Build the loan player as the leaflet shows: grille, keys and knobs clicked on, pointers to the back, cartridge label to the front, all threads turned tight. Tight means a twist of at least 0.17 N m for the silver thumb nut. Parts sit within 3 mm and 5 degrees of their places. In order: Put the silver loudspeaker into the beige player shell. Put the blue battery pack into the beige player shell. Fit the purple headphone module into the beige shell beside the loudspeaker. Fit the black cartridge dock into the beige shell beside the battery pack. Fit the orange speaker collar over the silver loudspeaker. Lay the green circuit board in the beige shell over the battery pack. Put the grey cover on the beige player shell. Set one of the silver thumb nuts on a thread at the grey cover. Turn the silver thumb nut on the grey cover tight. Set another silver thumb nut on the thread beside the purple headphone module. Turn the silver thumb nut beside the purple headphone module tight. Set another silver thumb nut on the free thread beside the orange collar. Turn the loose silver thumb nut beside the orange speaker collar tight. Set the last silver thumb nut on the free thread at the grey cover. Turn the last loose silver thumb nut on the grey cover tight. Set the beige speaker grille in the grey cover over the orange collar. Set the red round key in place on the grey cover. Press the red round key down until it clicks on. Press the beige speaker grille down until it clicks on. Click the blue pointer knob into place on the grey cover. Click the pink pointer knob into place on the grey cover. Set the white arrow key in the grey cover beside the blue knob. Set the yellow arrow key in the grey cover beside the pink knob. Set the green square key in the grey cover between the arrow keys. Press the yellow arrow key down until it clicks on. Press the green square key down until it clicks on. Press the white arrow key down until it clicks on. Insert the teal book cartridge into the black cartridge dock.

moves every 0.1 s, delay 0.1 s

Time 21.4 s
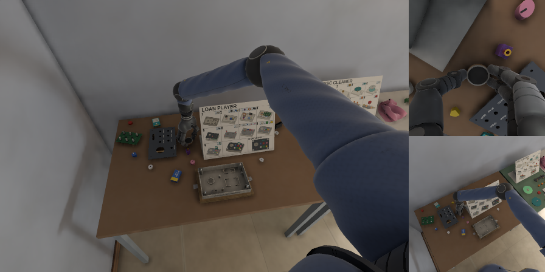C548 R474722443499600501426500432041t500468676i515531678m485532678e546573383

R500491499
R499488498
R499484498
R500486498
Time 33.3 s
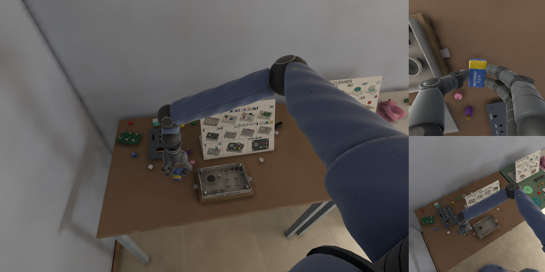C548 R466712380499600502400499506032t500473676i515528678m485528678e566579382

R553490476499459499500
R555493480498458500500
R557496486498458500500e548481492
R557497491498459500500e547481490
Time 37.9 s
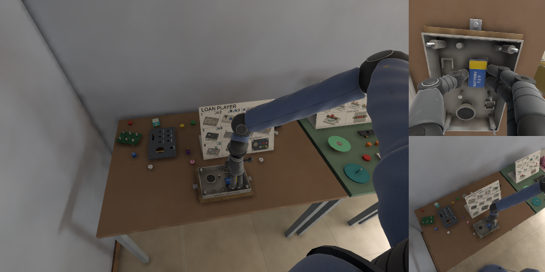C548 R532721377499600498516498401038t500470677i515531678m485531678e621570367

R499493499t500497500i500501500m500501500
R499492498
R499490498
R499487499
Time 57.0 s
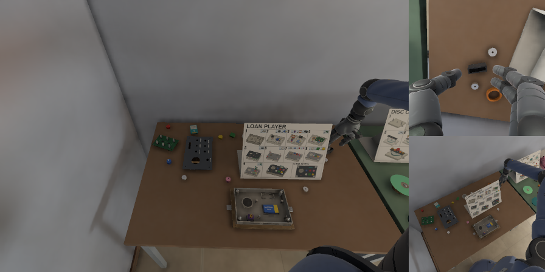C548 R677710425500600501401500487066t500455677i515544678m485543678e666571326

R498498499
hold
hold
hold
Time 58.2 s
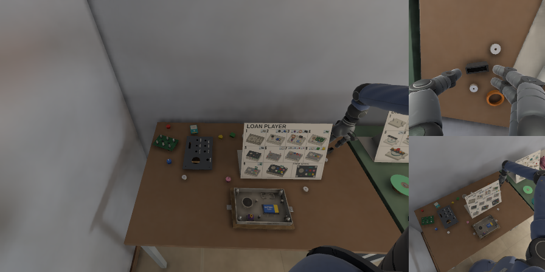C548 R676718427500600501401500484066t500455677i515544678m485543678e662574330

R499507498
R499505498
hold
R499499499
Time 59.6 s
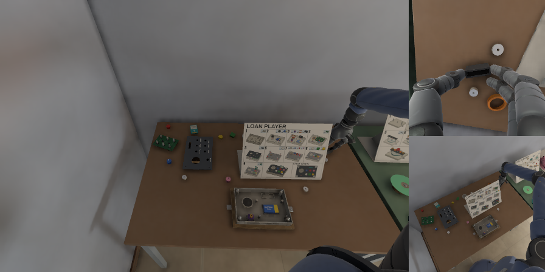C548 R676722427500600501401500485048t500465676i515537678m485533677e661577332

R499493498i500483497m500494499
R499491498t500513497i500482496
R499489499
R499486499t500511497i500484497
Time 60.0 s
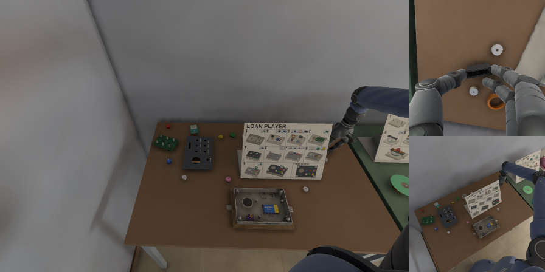C548 R676720427500600501401500485040t500468676i515538678m485523675e662575331

R499485498t500510497i500485497m500501500
R499489498t500509498i500486497m500502501
Rt500508498
Rm500502501
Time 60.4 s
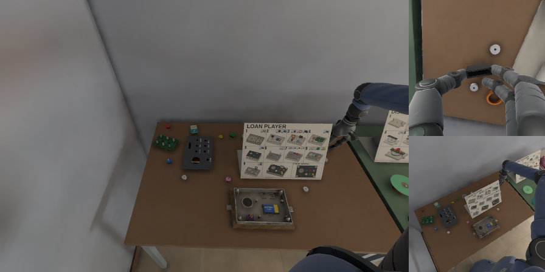C548 R676715427500600501401501485040t500468676i515538679m485523676e663573329

Rt500508498
R499497498500499500500t500507498
R499496494500497500500m500501500
R500494488500494500500i500485497
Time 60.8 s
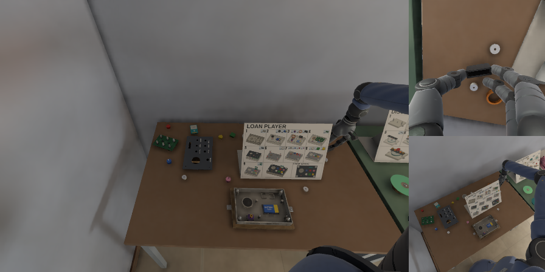C548 R676715427500600501401500484041t500467676i515538679m485524676e663573329

R500492478500488500500
R499489468500482500500t500510498i500484497m500499500
R494487459500477500500
R488485454500473500500t500511498
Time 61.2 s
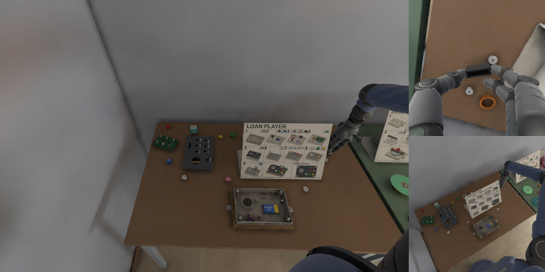C548 R676713420501600501404501471042t500467676i515537678m485525676e669569321

R481485453500471500500t500510498i500485497
R477486454499471500500t500509498i500486497
R472487457499471501500t500508498i500487497m500501500
R469488460499471501500t500507498i500488497m500502500
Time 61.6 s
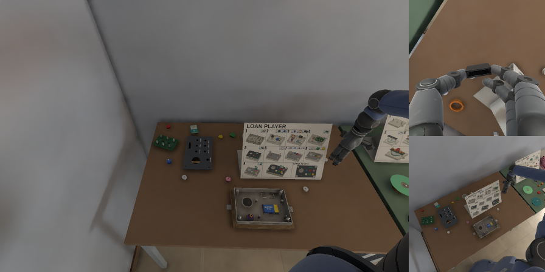C548 R669707400502600502426503432041t500467677i515538679m485524676e680563305

R466489461499471501500t500506499i500488498
R465489462499471500500
R463490463499471500500t500508498i500486497
R461491465499471501500m500499500
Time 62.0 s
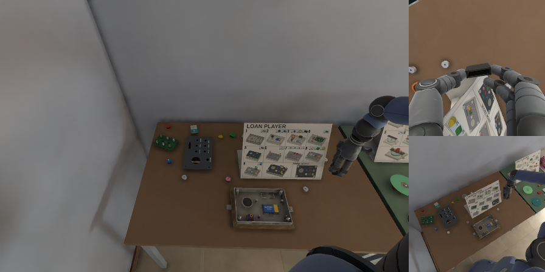C548 R658703386501600502456503410042t500466677i515538678m485526676e685560293

R460492467499472501500
R459493469499472500500
R457494471499471500500
R456494472499471500500i500488497m500501500
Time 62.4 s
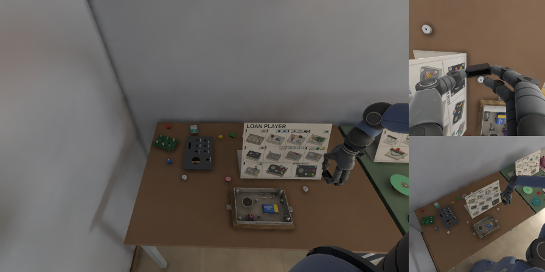C548 R642700372502600502497502400042t500466677i515537678m485525676e687558287

R455495472499471500500
R455497474499471500500
R454499477499471500500i500486497
R452500479499471500500t500509498m500499500e493504522
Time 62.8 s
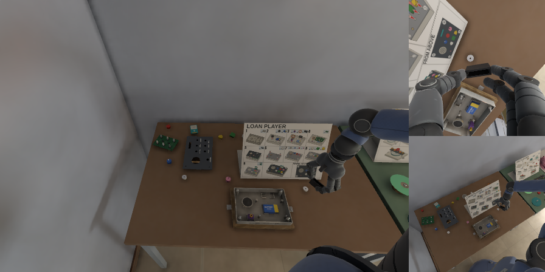C548 R621698359502600502544501410042t500467677i515537678m485526676e686559289

R451502482499471500500i500485497e490504528
R451504486499471500500e486507533
R451508489499471500500e482510538
R451511493499472500500i500487497
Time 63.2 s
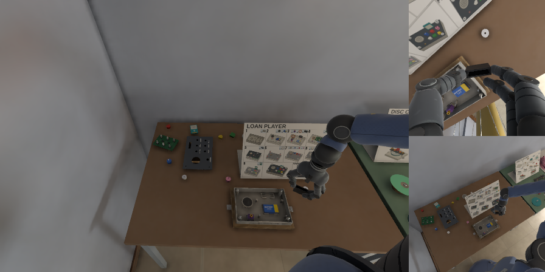C548 R601699352502600503578500437042t500467677i515537678m485525676e682562301

R453515501499474500500
R457518506499477500500
R465517509500486500500
R474514509
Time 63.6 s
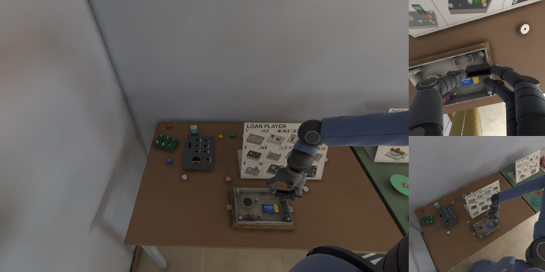C548 R581706352502600502596498471042t500467677i515537678m485525676e671568321

R484509507
R491505505t500508498m500501500
R496502502
Ri500486497
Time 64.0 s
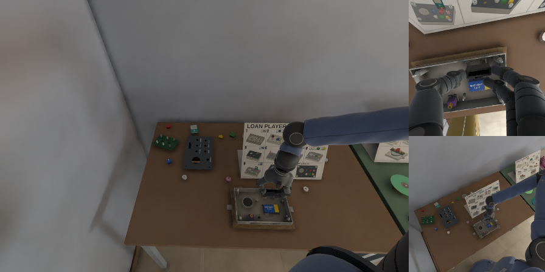C548 R574711355502600502597498475042t500467677i515537678m485525676e664572329

hold
R499498499m500499500
Rt500509498i500485497
hold
hold
Ri500487497
R499498499
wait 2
Rt500508498m500501500
R499499499501499500500
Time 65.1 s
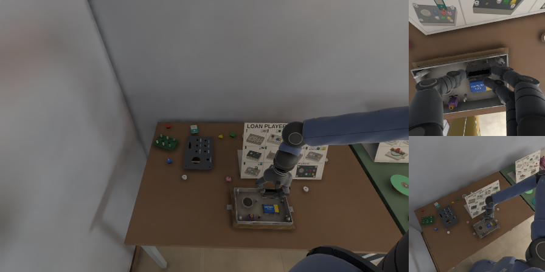C548 R573711356502600502597499475042t500467677i515537678m485525676e664572330

R499500498503499499500i500486497
R499502496507500498500
R498505495511500496500m500499500e499505500
R499506495513500495500e497506502
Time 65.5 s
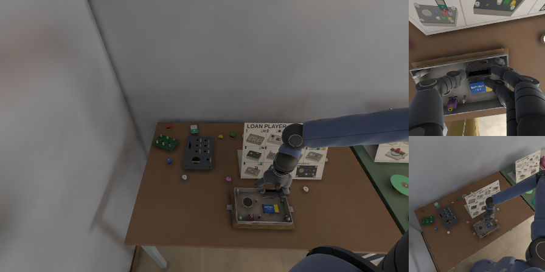C548 R573712355503600507597499476042t500467677i515537678m485526676e664573329

R498506494513499495500t500509498
R498505495511499496500
R498502496507500498500t500508498
R499502497504500499500
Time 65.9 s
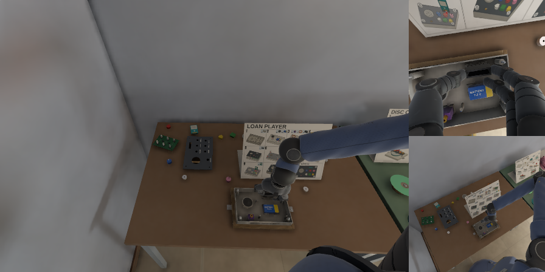C548 R573715354509597524597497476042t500467677i515537678m485525676e662576331

R500504498
R498504499
R496501499
R496499499500500501500
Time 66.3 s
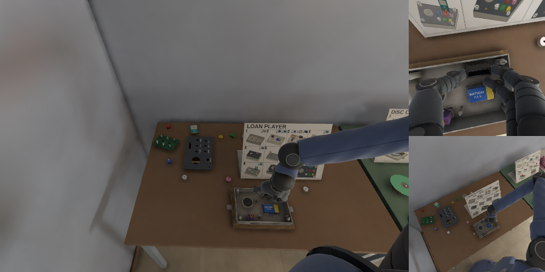C548 R573716354510596527597497476042t500467677i515537678m485525676e661578332

R499499499500500504500
R502499498501500506500
R502499497501499506500m500501500
R501499497
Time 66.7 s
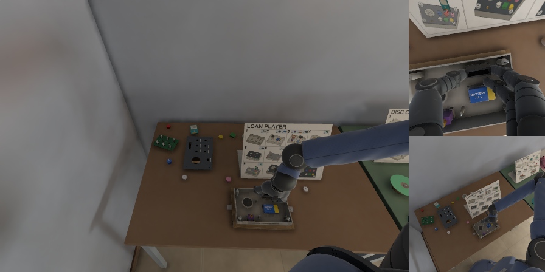C548 R573717354506596527597501476042t500467677i515537678m485525676e665577327

R500499497500500502500
R499498500496500501500
R499498503489500501500
R500498506484500501500t500509498i500485497m500499500
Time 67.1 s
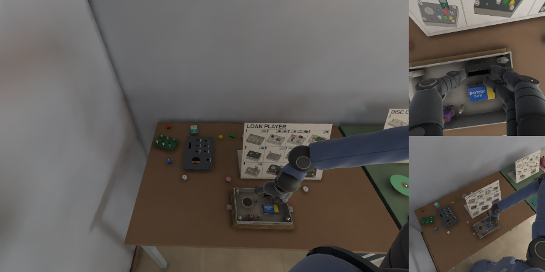C548 R573717354502597525597504476042t500466677i515537678m485525676e667576324

R500498506483500500500
R500499505487500500500
R499502502
R500502500i500487497
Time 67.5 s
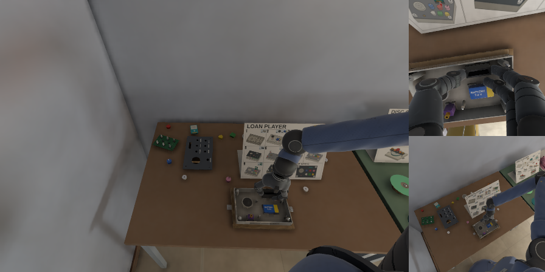C548 R573718356501600505597500476042t500466677i515537678m485525676e664575330

hold
hold
Rt500506499i500491498m500501500
R499500499t500502500i500497500m500501500
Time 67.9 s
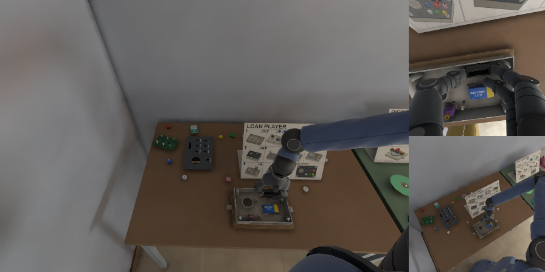C548 R573718356501600504597500476042t500466677i515537678m485525676e663575330

Rt500499500i500501500
Rt500498500i500502500m500502500
Rt500497500i500503500m500503500
Rt500496500i500504500m500505500
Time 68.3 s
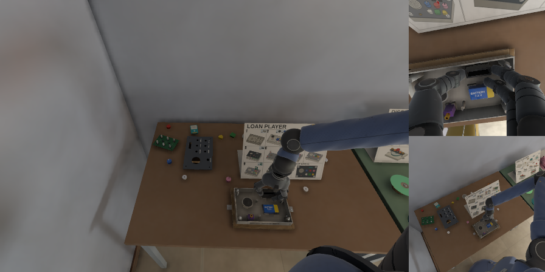C548 R573719356502600504597499476045t500465677i515539678m485526676e663575331

Rt500495500i500505500m500510501
Ri500506500m500510502
Rt500498500m500508501
Ri500505500
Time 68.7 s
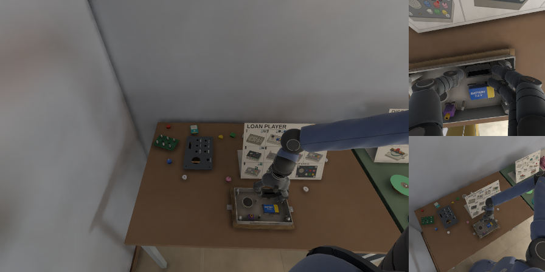C548 R573719356502600504597499476057t500460677i515542678m485536678e663575331

Rm500502500
hold
R500498499i500504500
R500496500
R499495500
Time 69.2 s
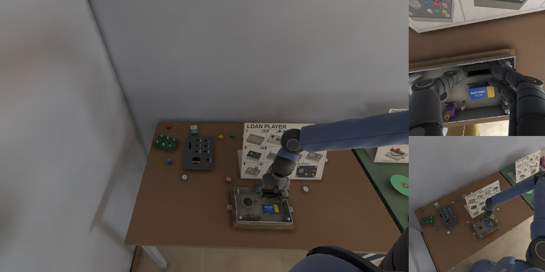C548 R573718356502600504597499476059t500459677i515543678m485539678e663575331

R499494499
R500492499
R500489499i500500499
R499487499i500496500e502492499
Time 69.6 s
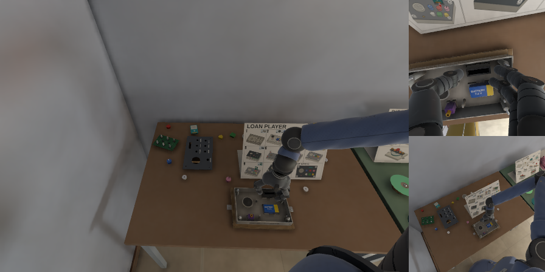C548 R573716356501600504597499476060t500459677i515546678m485539678e663574330

R498482498i500493500
R498478499
R499484499
R499493499
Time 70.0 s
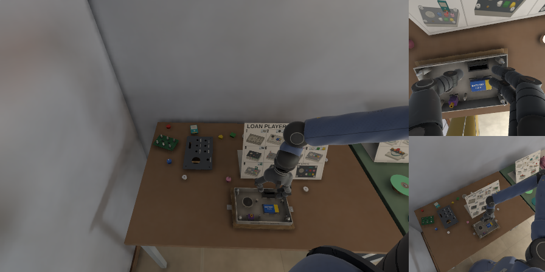C548 R573709356501600504597500476057t500459677i515540678m485539678e665571329

hold
hold
Rm500501500
Rt500492502i500507502m500508502
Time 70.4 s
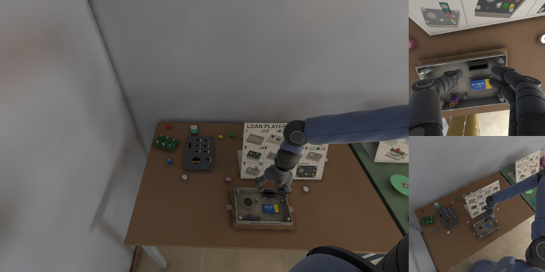C548 R573708356501600504597499476057t500459677i515540678m485539678e665570329

Rt500476505i500520504m500521504
Rt500458502i500538503m500538503
Rt500459497i500538499m500538499
Rt500475496
